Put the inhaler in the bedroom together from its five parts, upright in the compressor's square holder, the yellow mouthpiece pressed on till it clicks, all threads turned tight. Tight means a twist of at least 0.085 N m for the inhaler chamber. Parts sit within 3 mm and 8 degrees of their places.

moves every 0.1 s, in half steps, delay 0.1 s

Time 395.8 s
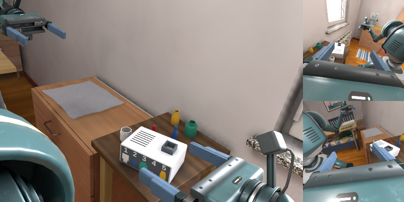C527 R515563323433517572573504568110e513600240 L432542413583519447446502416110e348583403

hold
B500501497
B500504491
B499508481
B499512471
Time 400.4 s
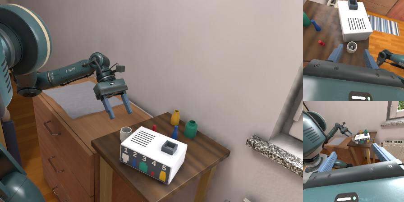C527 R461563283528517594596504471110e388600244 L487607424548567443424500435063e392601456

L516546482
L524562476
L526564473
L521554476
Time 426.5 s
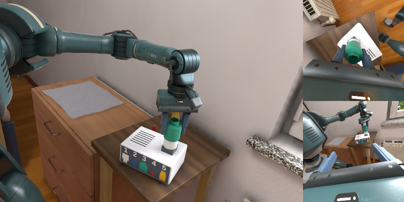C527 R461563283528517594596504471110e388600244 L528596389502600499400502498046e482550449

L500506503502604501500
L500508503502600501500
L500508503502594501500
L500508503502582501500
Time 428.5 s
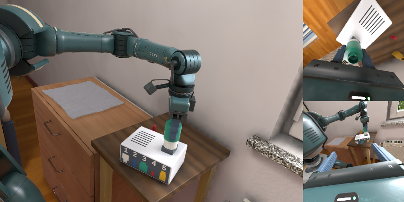C527 R461563283528517594596504471110e388601244 L527596389500600499506501600046e482549449

L500500500500500500500
hold
hold
hold
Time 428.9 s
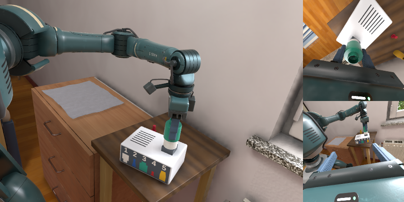C527 R461563283528517594596504471110e388601244 L527596389500600499507501600046e482550449

hold
L500500500500500500517
L500498500
L500494500
L503486500500498500500
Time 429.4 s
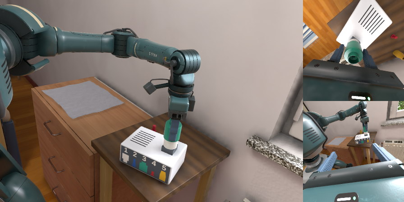C527 R461563283528517594596504471110e388601244 L527596389500600499507501600061e482550449

L503470500498484496500
L503454500495464490500
L500440506492438485500
L498436517487420481500
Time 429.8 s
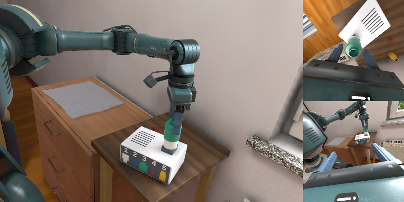C527 R461563283528517594596504471110e388601244 L528588389505600497489504599063e482547450

L493454533480410480500
L488480548474408481500
L487502552470408482500
L487514549466408484500
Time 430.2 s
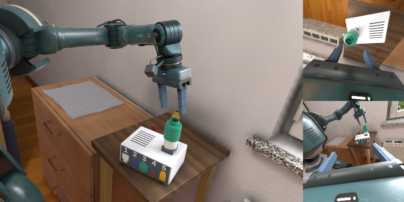C527 R461563283528517594596504471110e388601244 L526580397524597491432523570063e474546461

L486522546461408487500
L488524545457410489500
L489526543454414489500
L489528543450416491500
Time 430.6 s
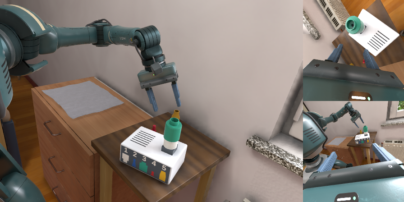C527 R461563283528517594596504471110e388601244 L523585407542590484410543504063e459548474

L488528545444418491500
L486530546441420492500
L487536549439424495500
L485540554434428496500
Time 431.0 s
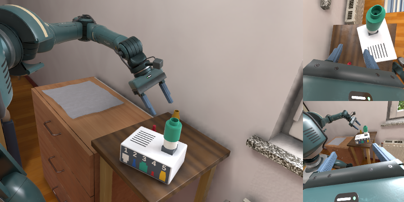C527 R461563283528517594596504471110e388601244 L520591417558578479430535437063e440547483

L482550564439436497500
L477560573447450497500e427472511
L473568577467472498500
L473568574
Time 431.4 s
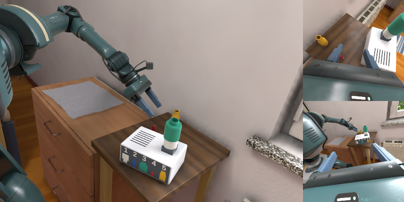C527 R461563283528517594596504471110e388601244 L516603431570567475465502407063e423540486

L479558561
L489542543
L495522522
hold
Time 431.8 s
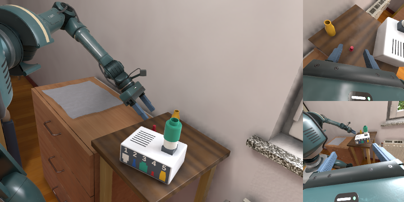C527 R461563283528517594596504471110e388601244 L513614443570567475466500406063e417538487

hold
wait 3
L503500500
hold
hold
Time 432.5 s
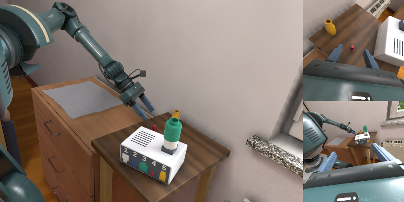C527 R461563283528517594596504471110e388601244 L513614443570567475466500406063e418538487

hold
L510514495500500500470
L521530491
L526542488
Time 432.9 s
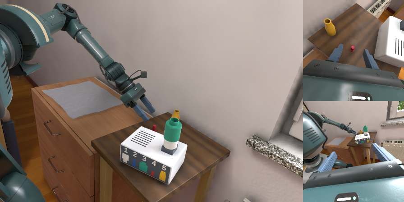C527 R461563283528517594596504471110e388601244 L514616442570567475466500406057e419539487

L526542488
L522536490
L517526493
L508512497
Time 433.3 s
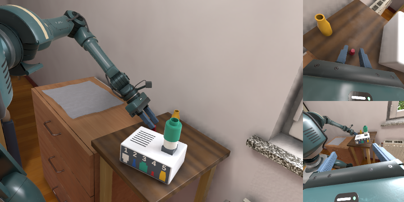C527 R461563283528517594596504471110e388601244 L520625440570567474466500406033e428545486

L503504500
hold
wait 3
L499500502
L497500503
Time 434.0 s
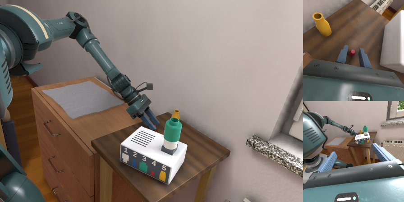C527 R461563283528517594596504471110e388601244 L520625440570567475466500406033e429546486

hold
hold
hold
L500500500500500500476
hold
